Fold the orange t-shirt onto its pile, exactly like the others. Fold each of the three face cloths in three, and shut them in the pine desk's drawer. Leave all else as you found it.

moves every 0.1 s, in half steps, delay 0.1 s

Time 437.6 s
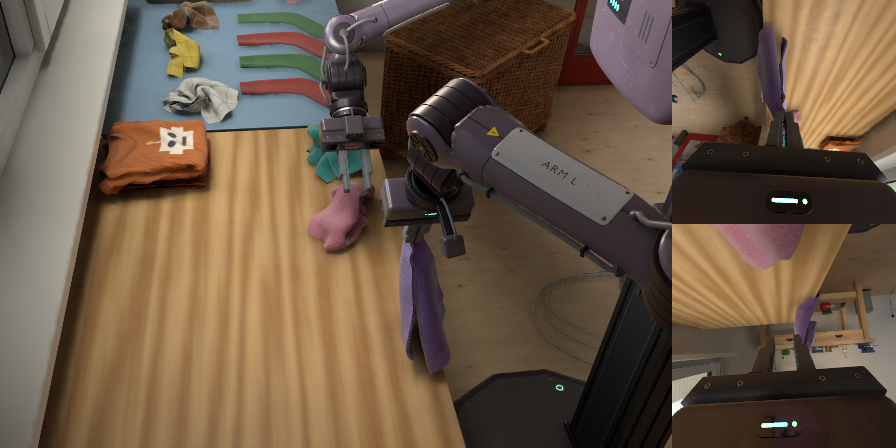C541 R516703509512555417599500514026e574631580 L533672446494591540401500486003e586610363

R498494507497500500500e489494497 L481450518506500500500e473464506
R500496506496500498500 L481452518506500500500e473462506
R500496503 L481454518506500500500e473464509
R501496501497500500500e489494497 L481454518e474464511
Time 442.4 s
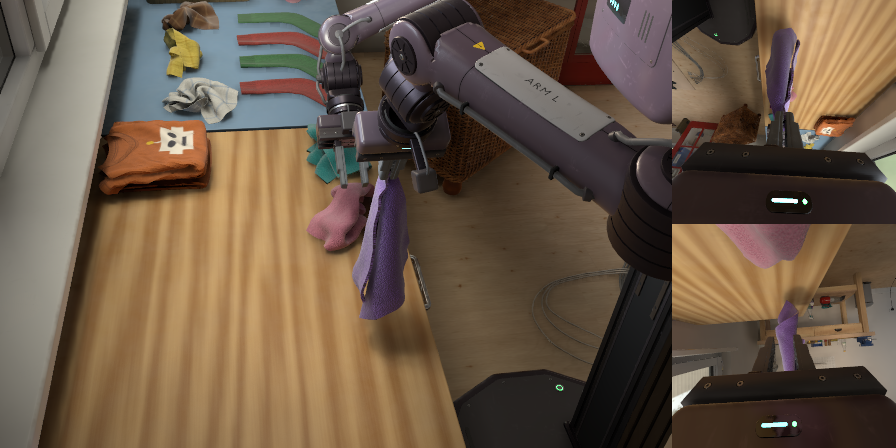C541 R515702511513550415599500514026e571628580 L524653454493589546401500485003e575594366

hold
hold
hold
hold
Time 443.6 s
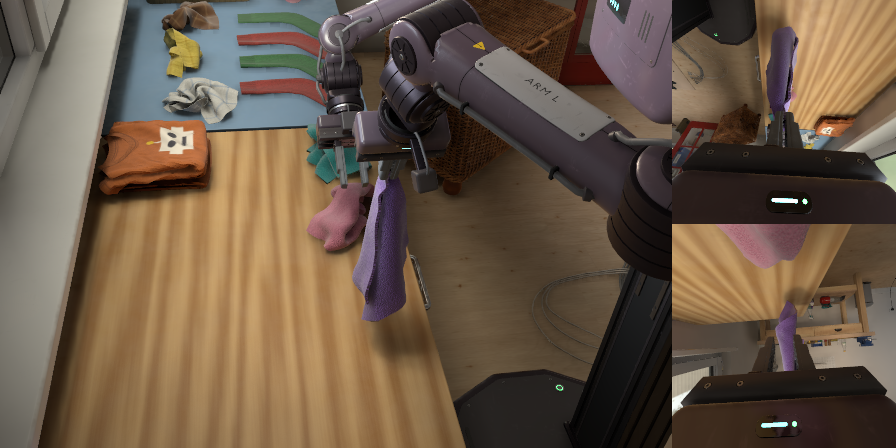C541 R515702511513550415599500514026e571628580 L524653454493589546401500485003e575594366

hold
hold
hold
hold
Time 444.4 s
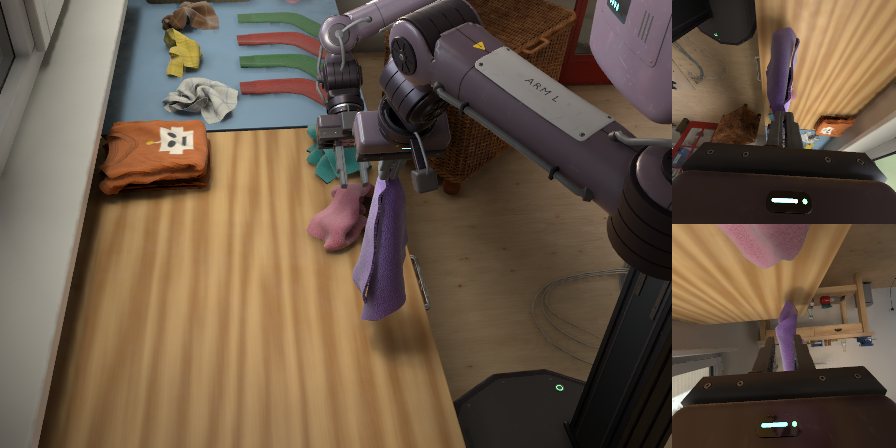C541 R515702511513550415599500514026e571628580 L524653454493589546401500485003e575594366

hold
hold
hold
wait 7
R526494481496506501500
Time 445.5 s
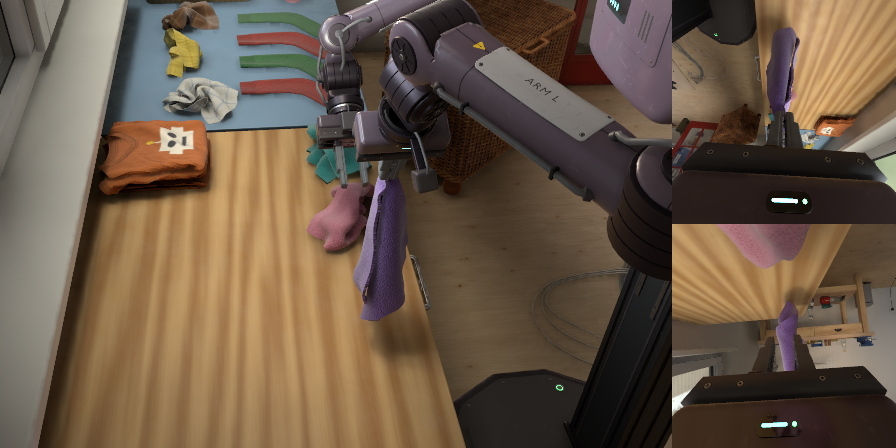C541 R515702511513550415599500514026e571628580 L524653454493589546401500485003e575594366

R548490466490512501497
R556490464487516501500
R551488463487516501500
R544490459487516501500
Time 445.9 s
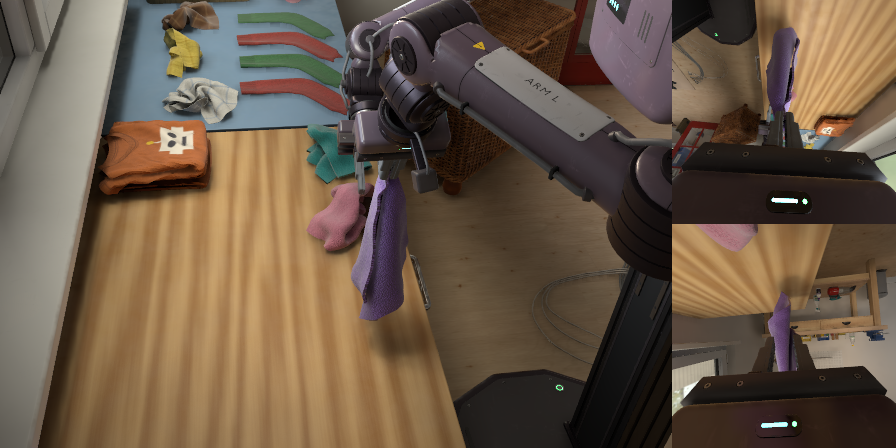C541 R526700503503543410600501504023e586631586 L524652454493589546401500485003e575594366

R537492457490516501500
R530494456490516501500
R521494455487514501500
R517496454489512500500
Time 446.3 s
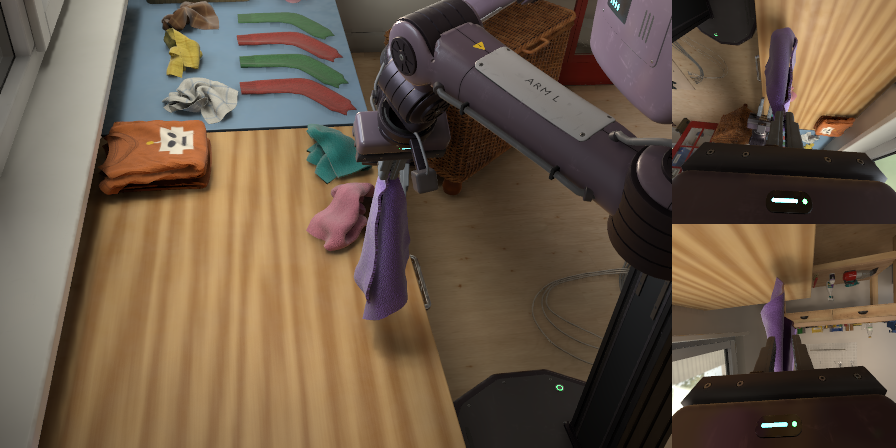C541 R531699495494537407600502494023e595634587 L524653454493589546401500485003e575594366

R513496452492512500500
R510496452493510501500
R509496451493510501497
R510498449493510501500
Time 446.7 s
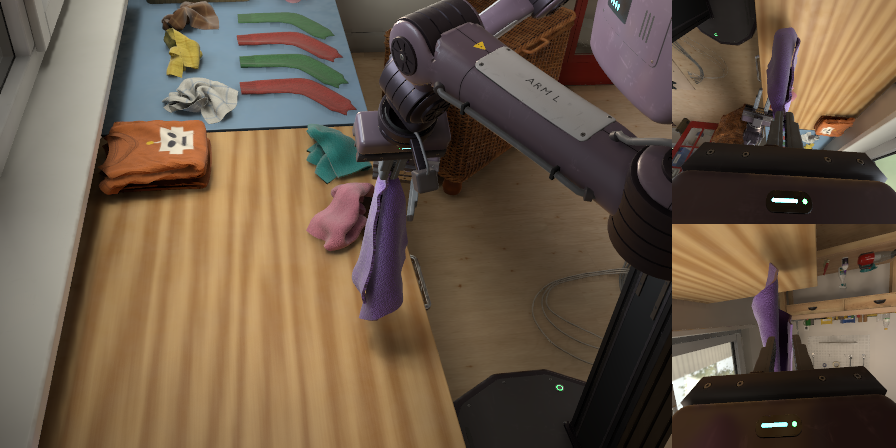C541 R533698485486531406599501485023e601638583 L524653454493589546401500485003e575594366

R511498451493510501500
R510498449493510501500
R510498452493510501500
R508498471
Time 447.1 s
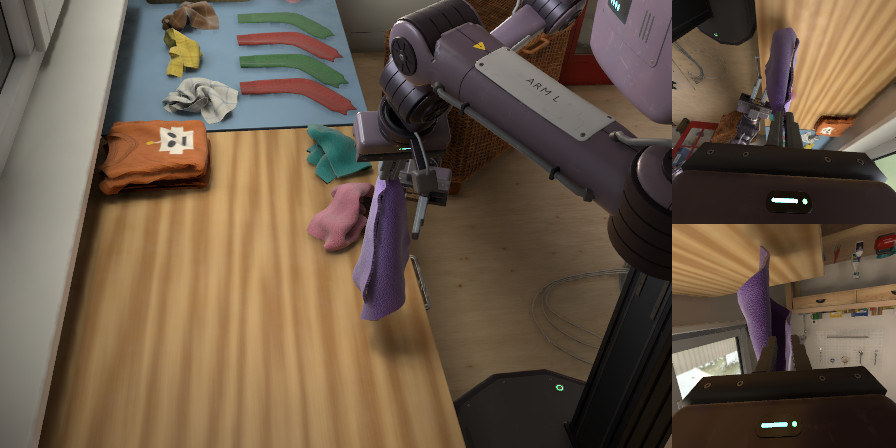C541 R535698474478525406598500478020e606644577 L524653454493589546401500485003e575594366

hold
hold
hold
hold
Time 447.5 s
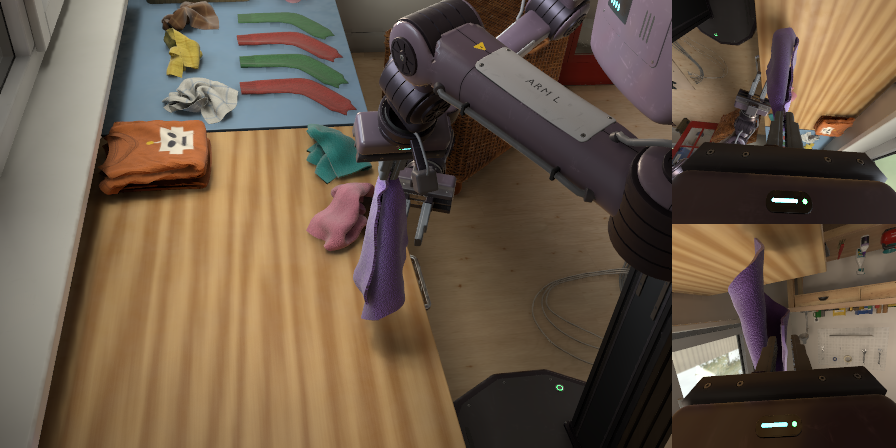C541 R536698471477524406597501476020e607645575 L524653454493589546401500485003e575594366

hold
hold
hold
hold
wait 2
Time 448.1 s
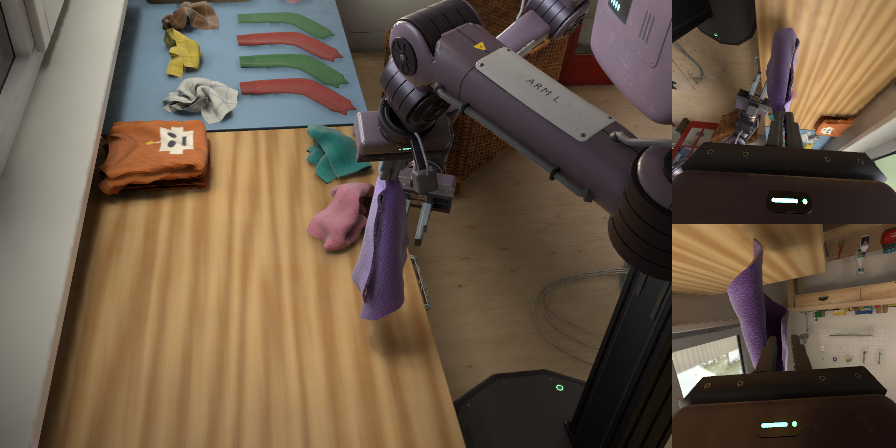C541 R536698471477524406597501476020e607645575 L524653454493589546401500485003e575594366

hold
hold
R502502484
R501506472
R500506467
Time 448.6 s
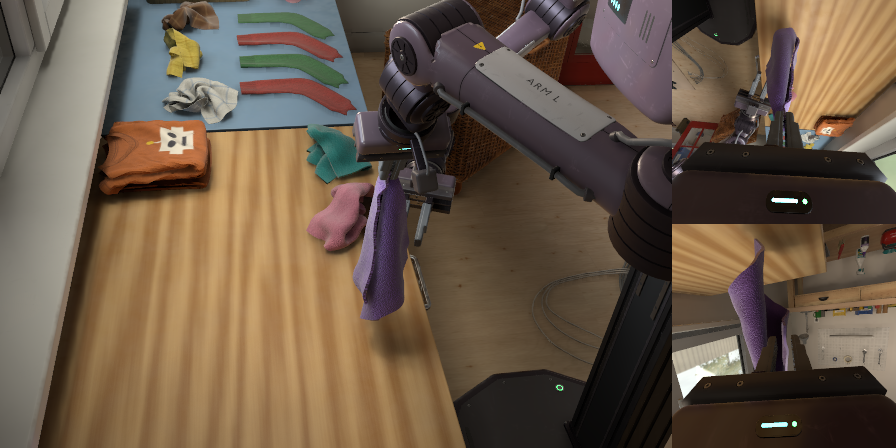C541 R536698470477524406597500476020e607646575 L524653454493589546401500485003e575594366

R500504470
R499506473
R498506474
R498504477
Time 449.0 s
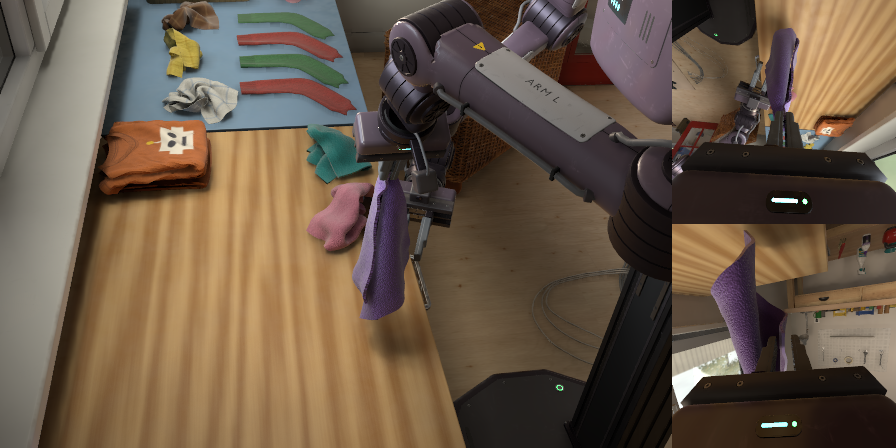C541 R535700463477524406597500476020e606648570 L524653454493589546401500485003e575594366

R498502483
hold
hold
R501500501500500497490
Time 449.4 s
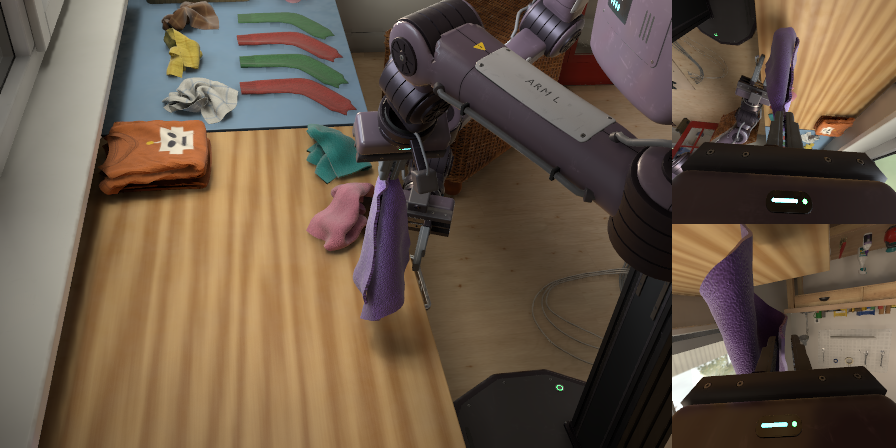C541 R534701459477524406597501476020e604650567 L524653454493589546401500485003e575594366

hold
R503498500500500500500
R503498500
hold
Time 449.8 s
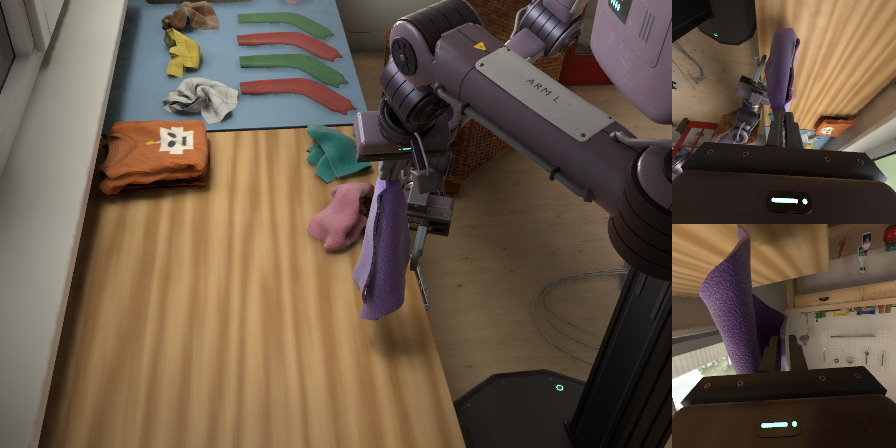C541 R534701460477524406597499476010e604650567 L524653454493589546401500485003e575594366

R501498501500500500495
R501498501500500500495
hold
hold
hold
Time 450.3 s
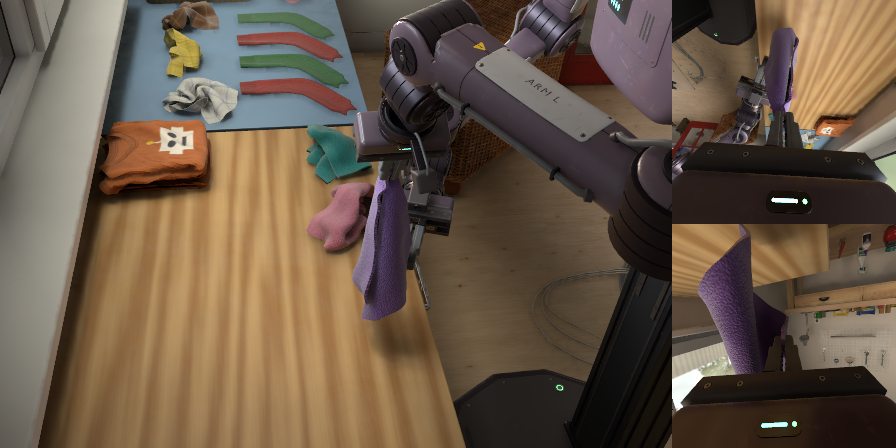C541 R534701460477524406597499476003e604650567 L524653454493589546401500485003e575594366

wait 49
R501500501
hold
hold
hold
hold
hold
R501498501
R501498504506500500500 L504498499
R504494507513498502500 L507496496499500501500
R506486519518496502500 L512492489496500501500e503484494
R509480530523494501500 L518488481494500500500e510474488
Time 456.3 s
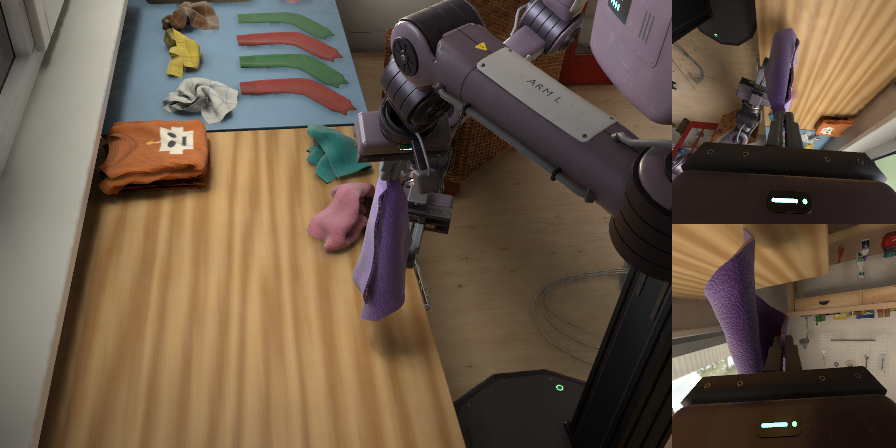C541 R534701461478529407597501477003e604649569 L524652454493589545401500485003e576594365

R512478536527494499500 L523486478494500500500e512476486
R513476537527494499500 L523490478496500501500e515486486
R512476536525494501500 L522494479496500501500e512490489
R507476531525494501500 L522498479494500500500e514488489
